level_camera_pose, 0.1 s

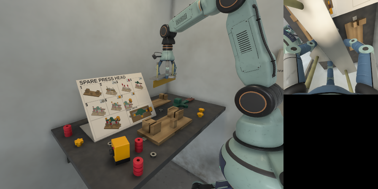R 154 133 863, 1 100 0, 10 0 99, 72, tips 0 -45 146, 40 22 146, -36 19 146. Base. Camera 391, 0 29 96, 100 -1 0
R539533466501600500510500599072t500500500i500500500m500500500 B500500500

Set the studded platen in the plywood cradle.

R538537454500600499515501599057t500524494i462483485m537483483
